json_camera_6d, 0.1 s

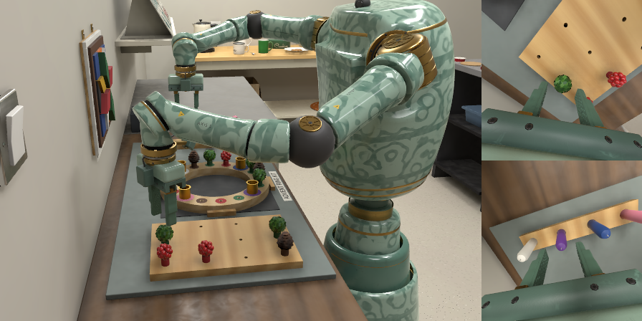R -178 -163 1578, 0 93 36, 100 -3 7, 48. L -158 109 975, 0 93 37, 64 28 -72, 48. Base. Camera 557, 0 -93 -36
{"right": {"position": [-0.178, -0.163, 1.578], "rotation": [-0.073, -0.361, 0.930, 0.997, -0.027, 0.067], "gripper": 0.048}, "left": {"position": [-0.158, 0.109, 0.975], "rotation": [0.771, -0.236, 0.591, 0.637, 0.280, -0.719], "gripper": 0.048}, "base": [0.000, 0.000, 0.000]}

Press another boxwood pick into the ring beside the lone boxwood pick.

{"right": {"position": [-0.178, -0.164, 1.578], "rotation": [-0.073, -0.362, 0.930, 0.997, -0.027, 0.067], "gripper": 0.048}, "left": {"position": [-0.159, 0.147, 0.986], "rotation": [0.767, -0.237, 0.597, 0.642, 0.281, -0.713], "gripper": 0.048}, "base": [0.000, 0.000, 0.000]}
